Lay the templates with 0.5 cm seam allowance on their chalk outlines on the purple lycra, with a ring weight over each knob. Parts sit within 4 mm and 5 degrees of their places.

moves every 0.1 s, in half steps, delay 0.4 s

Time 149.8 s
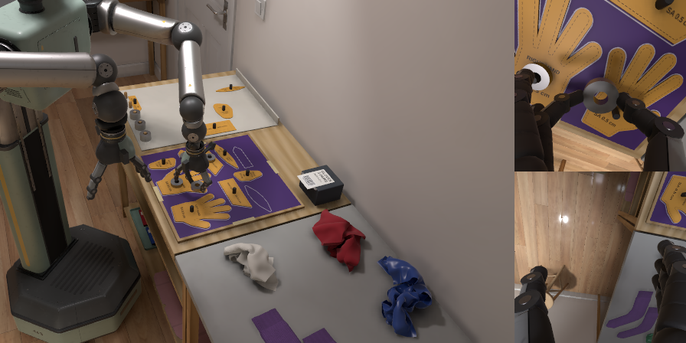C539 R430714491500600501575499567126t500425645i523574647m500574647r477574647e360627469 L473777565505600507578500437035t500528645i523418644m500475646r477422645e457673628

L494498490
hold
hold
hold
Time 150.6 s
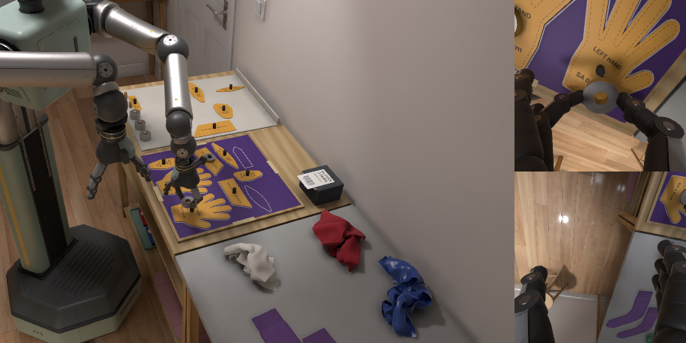C539 R430714491500600501575499567126t500425645i523574647m500574647r477574647e360626469 L469777548506600507578500437035t500528645i523418644m500475646r477422645e448676608

hold
hold
L498498503
L499498506
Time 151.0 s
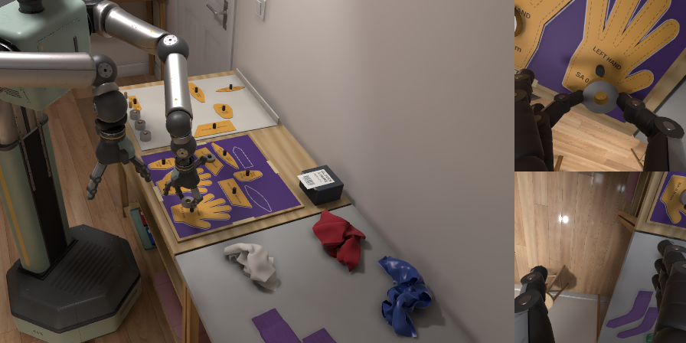C539 R430714491500600501575499566126t500425645i523574647m500574647r477574647e360626469 L469777548506600507578500437035t500528645i523418644m500475646r477422645e448676608

L503502511
L508508518
L511514522
L510520519
L505522512
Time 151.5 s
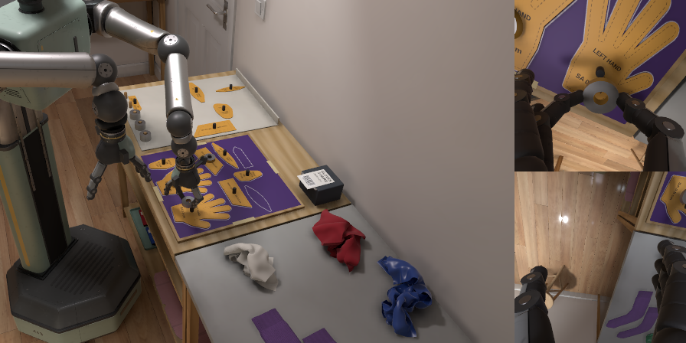C539 R430714491500600501575499567126t500425645i523574647m500574647r477574647e360626469 L469777548506600507578500437035t500528645i523418644m500475646r477422645e448676609

L501524507
L498526503
L498528503
L499520502
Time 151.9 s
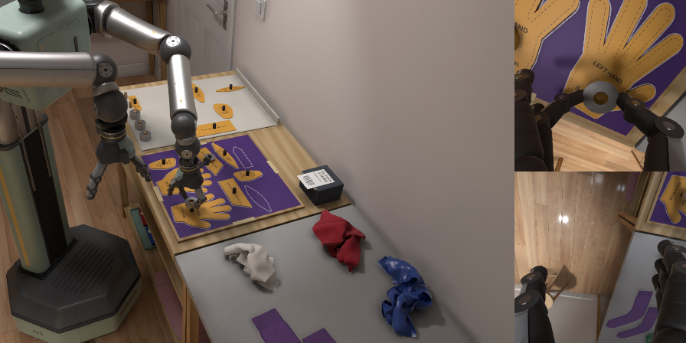C539 R430714491500600501575499567126t500425645i523574647m500574647r477574647e360626469 L472781552506600507578500437035t500528645i523418644m500475646r477422645e450678611

L498514503
hold
hold
hold
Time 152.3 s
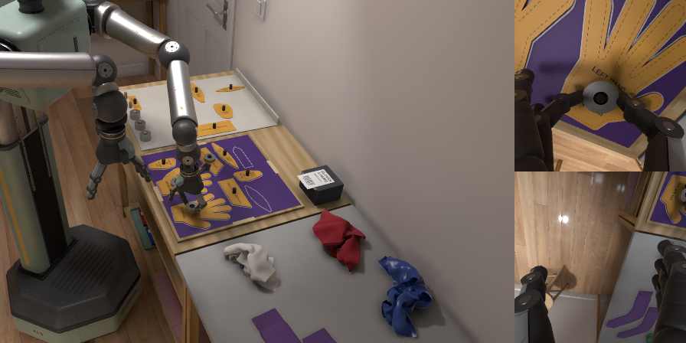C539 R430714491500600501575499567126t500425645i523574647m500574647r477574647e360626469 L472787552505600507578500437035t500528645i523418644m500475646r477422645e449682610

hold
L499498502t500490498i500501500m500515496
Lt500497499m500505499
Lt500501500i500499500m500499500
Li500499500
Lt500501500
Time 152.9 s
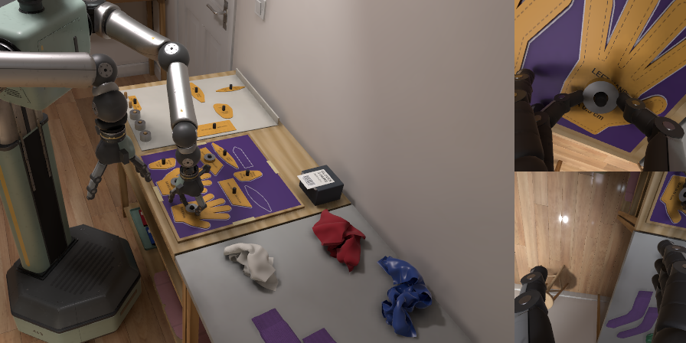C539 R430714491500600501575499567126t500425645i523574647m500574647r477574647e360626469 L472789552506600507578500437035t500528645i523419644m500475646r477422645e448683610

Lt500501500m500500499
Lt500503500m500498500
Lt500505500i500493496m500495500r500492496
Li500489493m500495500r500486493
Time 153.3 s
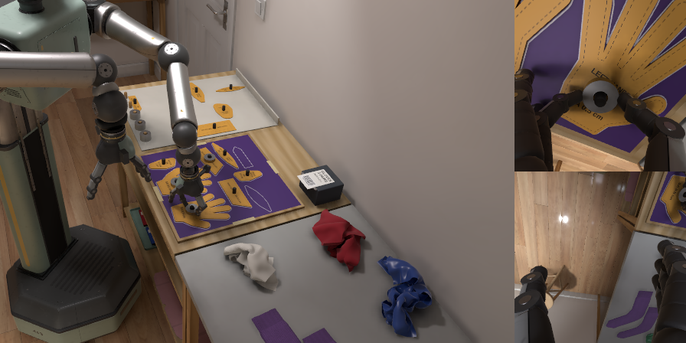C539 R430714491500600501575499567126t500425645i523574647m500574647r477574647e360626469 L472789552506600507578500437040t500530645i523418644m500473646r477422645e448683610

Lt500502500i500489493r500486492
Lt500501500i500489492r500487491
Li500490492r500488491
Li500492493
Li500494495
Lr500498498
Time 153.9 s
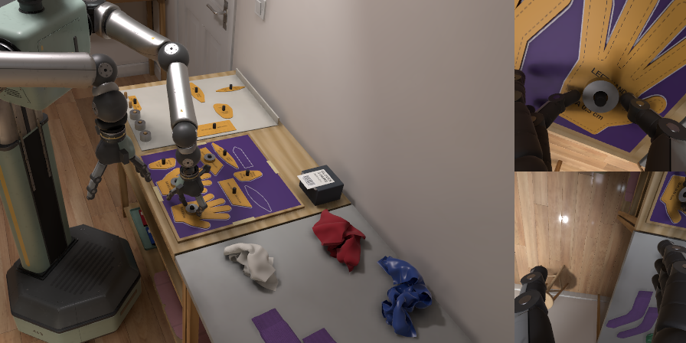C539 R430714491500600501575499567126t500425645i523574647m500574647r477574647e360626469 L472789552506600507578500437048t500534645i523409639m500468646r477410639e448683610

L498496503
L498482503r500499499
L500464504
L499454518
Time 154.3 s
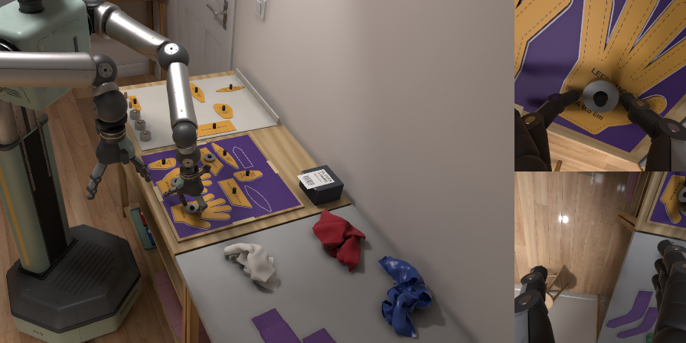C539 R430714491500600501575499567126t500425645i523574647m500574647r477574647e360626469 L472789552506600507578500437049t500534645i523398630m500467646r477399630e448683610

L501452539
L507460573502498501500
L511472607503494499500
L512486621503494499500e531478604
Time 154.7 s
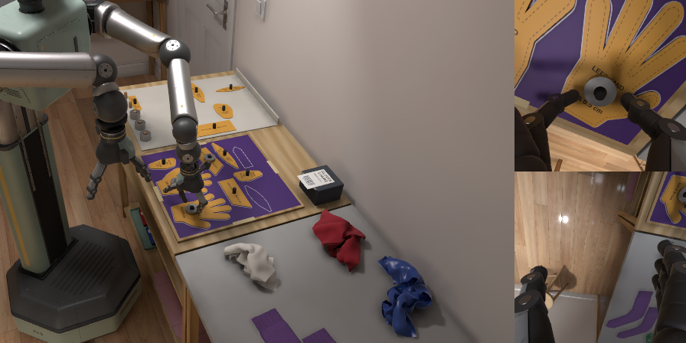C539 R430714491500600501575499567126t500425645i523574647m500574647r477574647e360626469 L472784553506600507578500437049t500534645i523397629m500467646r477398629e449680611

L513494629502494501500e525478606
L511498628502494501500e517488608
L512496626503494499500e509490606
L512500626504492500500
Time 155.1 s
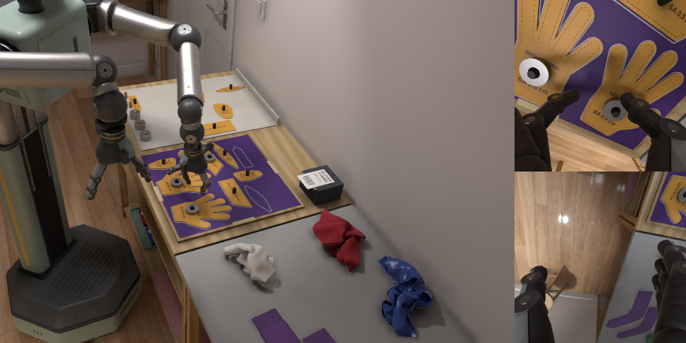C539 R430714491500600501575499567126t500425645i523574647m500574647r477574647e360626469 L474777570506599508579500439049t500534645i523397629m500467646r477398629e456674626

L512498626503492499500
L513500629503492499500
L514498627503492499500
L512498626504492500500
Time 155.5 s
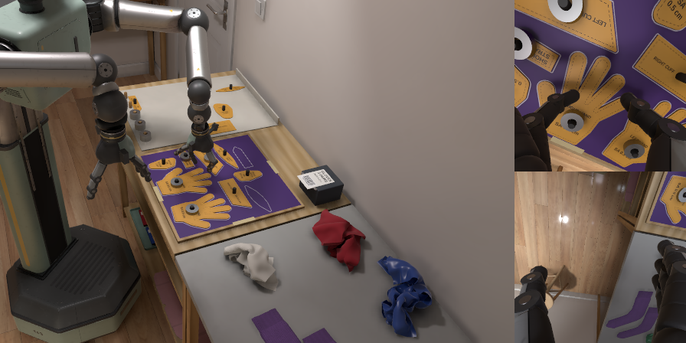C539 R430714491500600501575499567126t500425645i523574647m500574647r477574647e360627469 L477776598506599510582500443049t500534645i523397629m500467646r477398629e460670651

L512498626504492500500e469492588
L513498624503492499500e464488585
L511498623503490499500
L513498624504490497500
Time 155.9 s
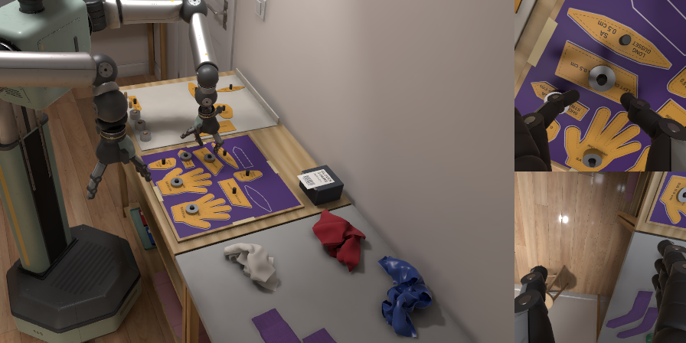C539 R430714491500600501575499567126t500425645i523574647m500574647r477574647e360627469 L480776626506599512585501448049t500534645i523397629m500467646r477398629e457669675

L513500624505492498500
L514498622504492500500
L513496624503492499500
L511498623503492499500
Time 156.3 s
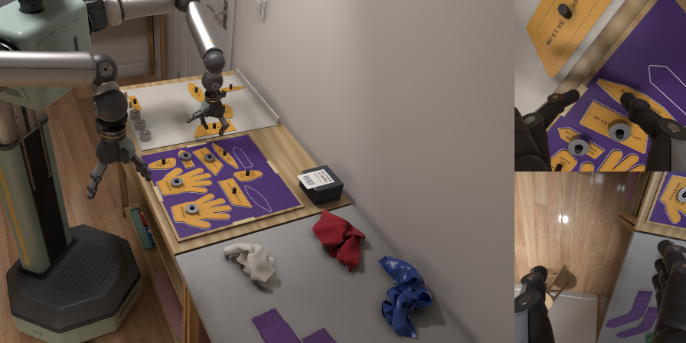C539 R430714491500600501575499567126t500425645i523574647m500574647r477574647e360627469 L482776654505599514589502454049t500534645i523397629m500467646r477398629e448667695

L511498623503492499500
L514498622504492497500
L512498621505492498500
L512496621504492500500
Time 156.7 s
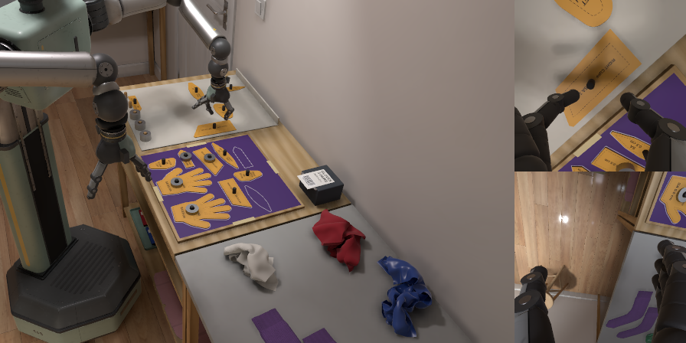C539 R430714491500600501575499567126t500425645i523574647m500574647r477574647e360627469 L485776682504598517591503459049t500534645i523397629m500467646r477398629e437668711

L513496624503492499500
L513498624504492497500
L511498623504492497500
L511498623504494500500
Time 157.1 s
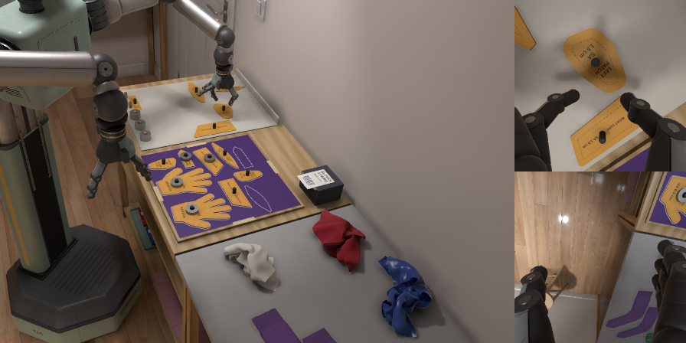C539 R430714491500600501575499567126t500425645i523574647m500574647r477574647e360627469 L488776709503598519594504465049t500534645i523397629m500467646r477398629e427670720

L512498621504494500500
L511504612
L509512594503496499500
L507520566
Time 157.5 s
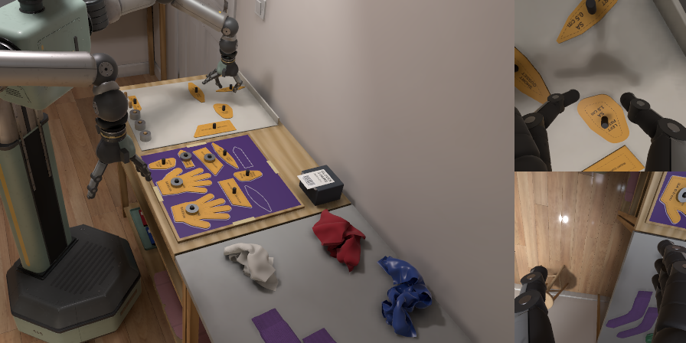C539 R430714491500600501575499567126t500425645i523574647m500574647r477574647e360627469 L491776737503598521596504471049t500534645i523397629m500467646r477398629e424672723

L503524539
L500514516
L496502503501500498500
hold
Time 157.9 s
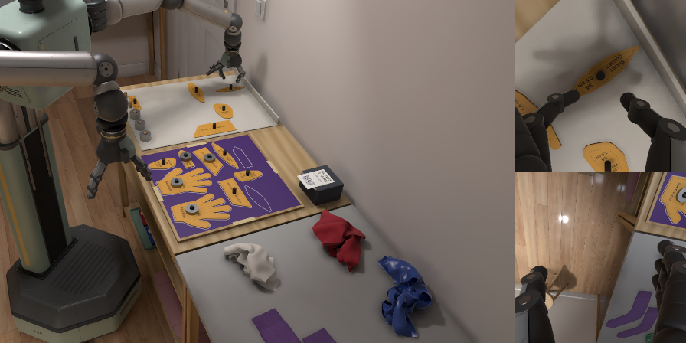C539 R430714491500600501575499567126t500425645i523574647m500574647r477574647e360627469 L494779760501597522596505474049t500534645i523397629m500467646r477398629e430675718

L496496500
L498500499t500499500m500501500
L497512498t500495500m500505500
L493522496
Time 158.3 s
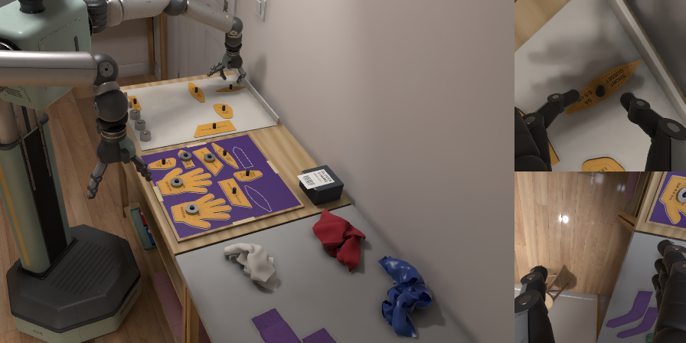C539 R430714491500600501575500567126t500425645i523574647m500574647r477574647e360627469 L494782764502597523596504474049t500534645i523397629m500467646r477398629e433680714

L492526498t500495500m500504500
L494526499500498500500t500495500m500504500
L497520498t500495500m500504500
L499510497t500495500m500504500
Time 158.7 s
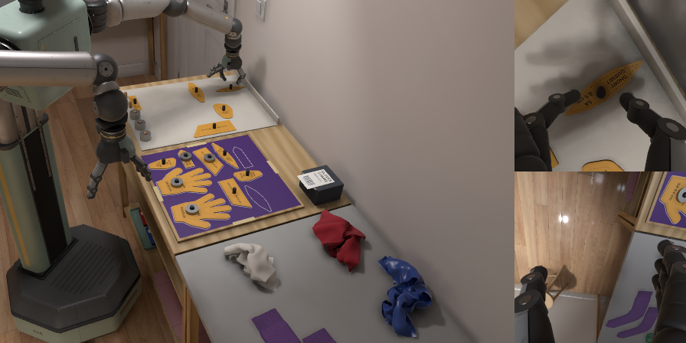C539 R430714491500600501575500567126t500425645i523574647m500574647r477574647e360627469 L494784764502597523596504474045t500532645i523397629m500470646r477398629e433680714

L497502498t500496500m500504500
Lt500496500m500504500
Lt500496500m500504500
Lt500496500m500504500
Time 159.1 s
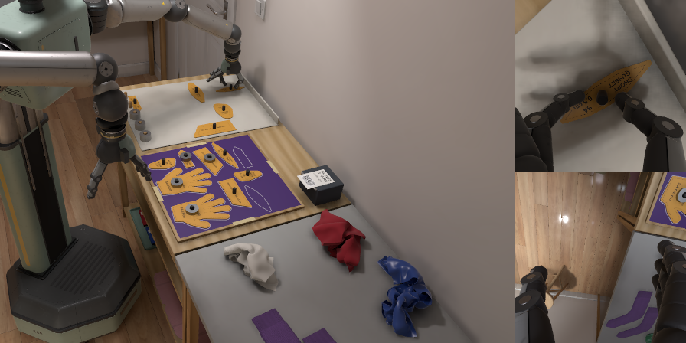C539 R430714491500600501575500567126t500425645i523574647m500574647r477574647e360627469 L493789764501597523597505475034t500526645i523397629m500474646r477398629e435685712

Lt500496500m500504500
Lt500496500m500504500
Lt500496500m500504500
Lt500496500m500504500
Lt500496500m500504500
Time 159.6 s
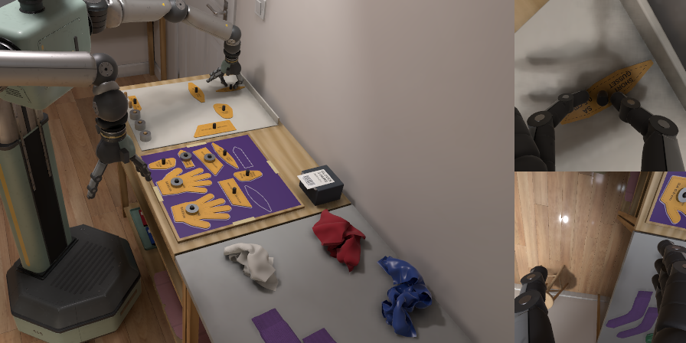C539 R430714491500600501575500567126t500425645i523574647m500574647r477574647e360627469 L493790764501597523597504475024t500521645i523397629m500480646r477398629e435685711

Lt500496500m500504500
Lt500496500m500504500
Lt500499499m500503499
Lt500494498i500503503m500510496r500504503
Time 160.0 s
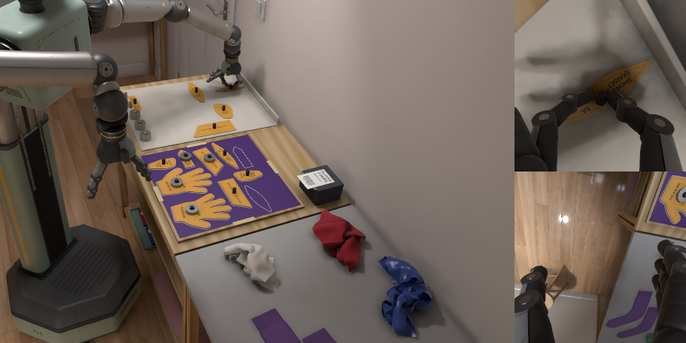C539 R430714491500600501575500567126t500425645i523574647m500574647r477574647e360627469 L493790764501597523597505475015t500517645i523397629m500484646r477398629e435685711

Lt500490495i500506505m500517492r500506505
Lt500488495i500506505m500518492r500506505
Lt500488495i500506505m500518492r500506505
Li500506505r500506505
Li500506505r500507505
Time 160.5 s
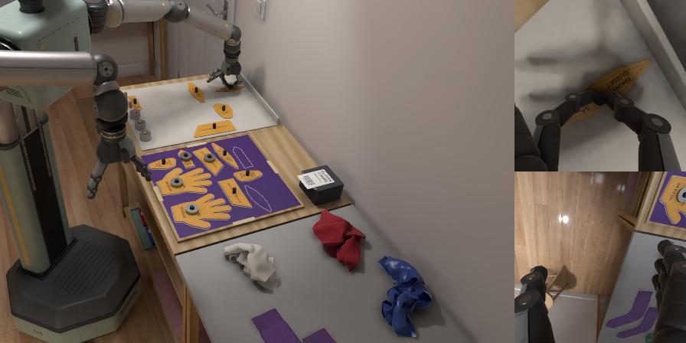C539 R430714491500600501575500567126t500425645i523574647m500574647r477574647e360627469 L493790764501597523597505475009t500514645i523398630m500487646r477400631e435685711

L497496496i500506504r500507504
L496496495r500507504
L496496495i500503502r500507504
Li500504503r500507504
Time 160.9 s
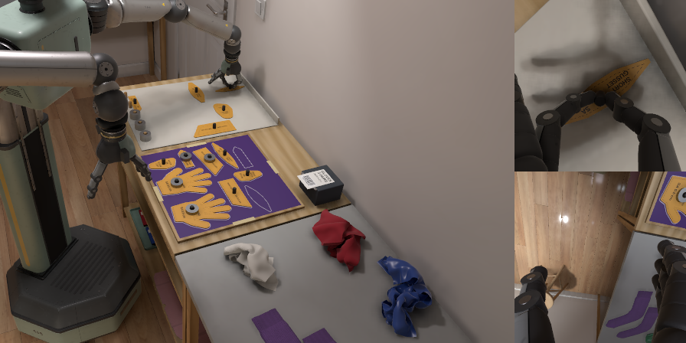C539 R430714491500600501575500567126t500425645i523574647m500574647r477574647e360627469 L493790764501597523597505475008t500514644i523406636m500488646r477407637e435685711

Lr500507504
Li500501501
L497490498i500498499r500503501
L497476498
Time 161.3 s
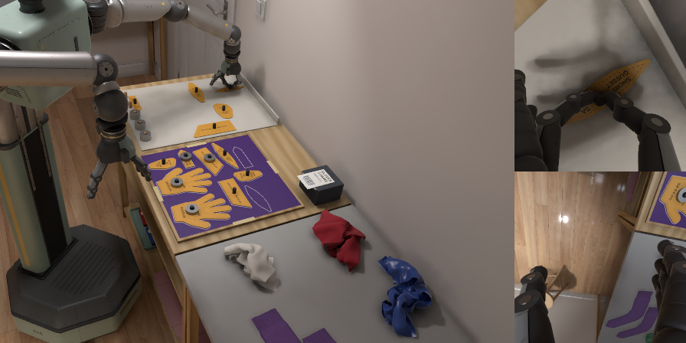C539 R430714491500600501575500567126t500425645i523574647m500574647r477574647e360627469 L493790763501597523597504475008t500514644i523411640m500488646r477415642e434685712

L497462498
L498454495
L502454480500504500500
L511458451500510500500
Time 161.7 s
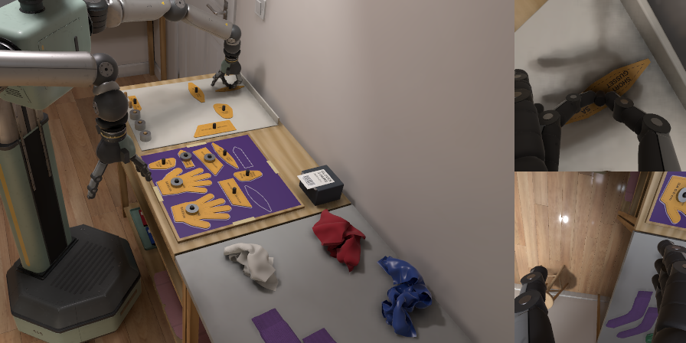C539 R430714491500600501575500567126t500425645i523574647m500574647r477574647e360627469 L493789763501597523597505475008t500514644i523412641m500488646r477421645e434684712

L520466424500518500500
L528480401500528500500
L532490390500536500500
L532494385500540500500
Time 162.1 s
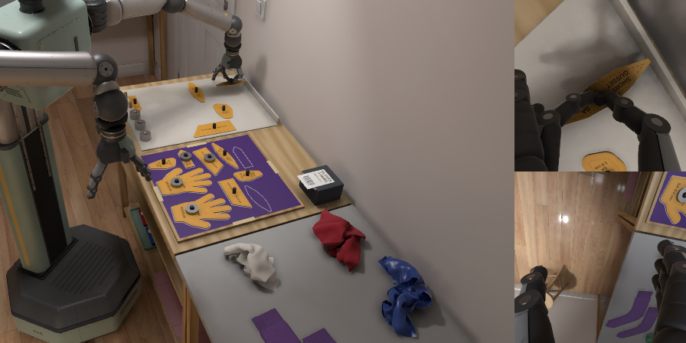C539 R430714491500600501575500567126t500425645i523574647m500574647r477574647e360627469 L494780760502597523596504473008t500514644i523411640m500488646r477422645e431678716

L533496383500544500500
L532498385500546500500
L532498385498548499500
L531498387498548499500
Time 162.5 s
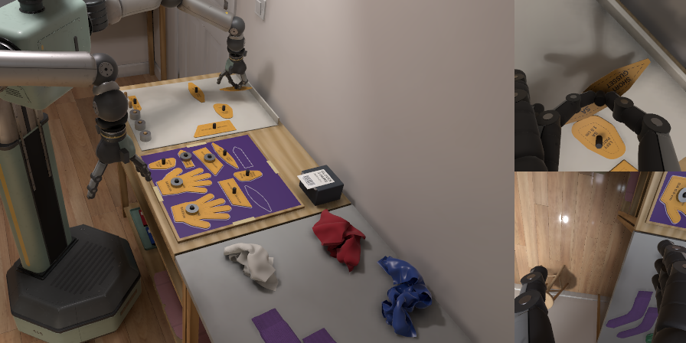C539 R430714491500600501575500567126t500425645i523574647m500574647r477574647e360627469 L501776738507597522587504451008t500514644i523411640m500488646r477422645e430673718

L531498387500548500500
L531498387500548500500
L531498387498548499500
L531498387498548499500
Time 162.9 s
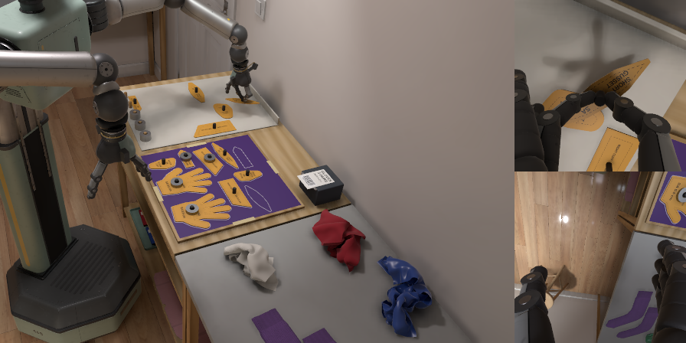C539 R430714491500600501575500567126t500425645i523574647m500574647r477574647e360627469 L509776713515597518565504424008t500514644i523411640m500488646r477422645e434672714

L531496387500546500500
L533496388500542500500
L531498391498538499500
L528498401498532499500
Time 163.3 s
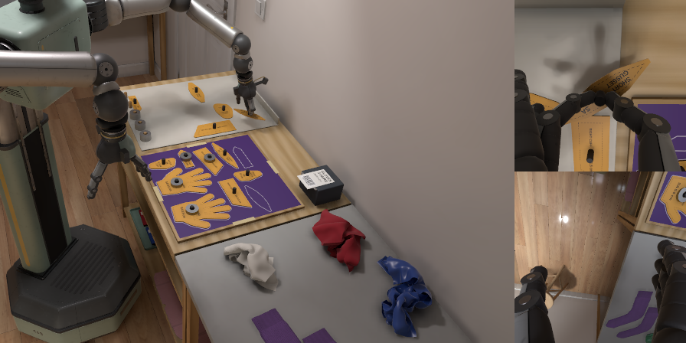C539 R430714491500600501575500567126t500425645i523574647m500574647r477574647e360627469 L517776688520597511533504406008t500514644i523411640m500488646r477422645e441672706

L524496417500524500500
L516496438500516500500
L510498462501510498500
L503498483
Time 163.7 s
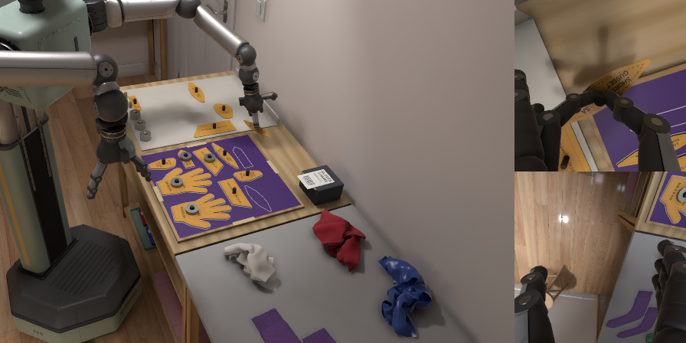C539 R430714491500600501575500567126t500425645i523574647m500574647r477574647e360627469 L525776664523597505502504400008t500514644i523411640m500488646r477422645e449672693

L499498497498500499500
hold
hold
hold
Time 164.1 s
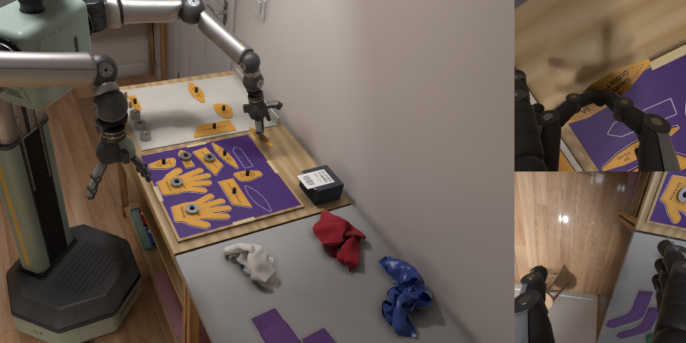C539 R430714491500600501575499567126t500425645i523574647m500574647r477574647e360627469 L529776651523597503491505401008t500514644i523411640m500488646r477422645e454672683

hold
L497498501
hold
L496500503
hold
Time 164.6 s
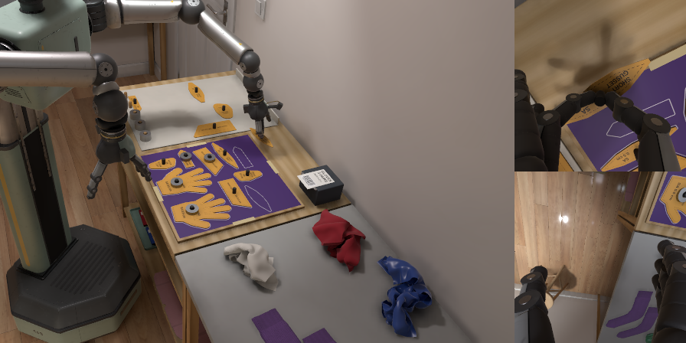C539 R430714491500600501575499567126t500425645i523574647m500574647r477574647e360627469 L529776651523597502491504400008t500514644i523411640m500488646r477422645e454672683

L497498501
hold
B501496500
B504487500
B508475500
L498496492502500501500 B512464500
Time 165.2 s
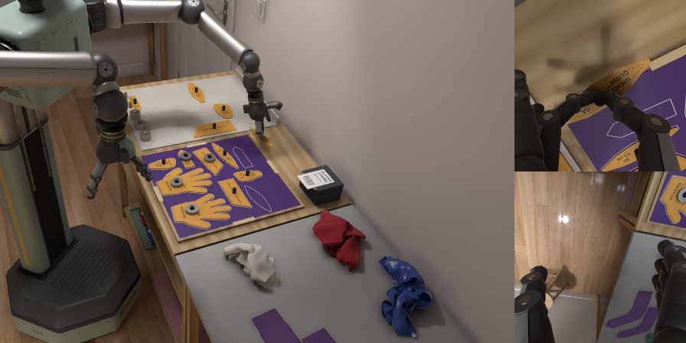C539 R430714491500600501575499567126t500425645i523574647m500574647r477574647e360627469 L529777652523597502491504400008t500514644i523411640m500488646r477422645e454673683

B515455500
B517448499
B518443499
B519440500
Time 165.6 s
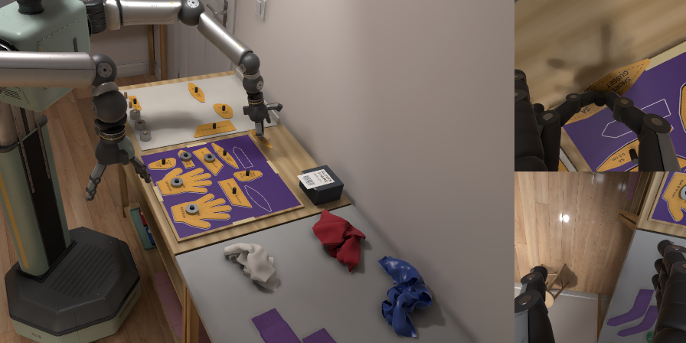C539 R430713487500600500575500567126t500425645i523574647m500574647r477574647e359627464 L529777648523597501491504400008t500514644i523411640m500488646r477422645e454673677

B520439500
B520440500
B519442500
B517447500
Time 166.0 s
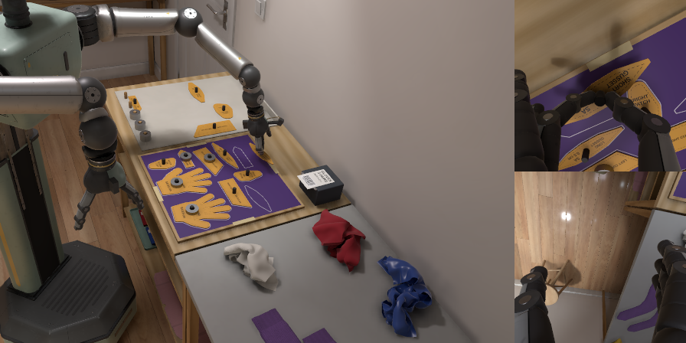C539 R429714461500600501575499566126t500425645i523574647m500574647r477574647e359627440 L529777622523597502491504401008t500514644i523411640m500488646r477422645e454673653

B515455499
B512463499
R499494511498500499500 B509473500
B505484500
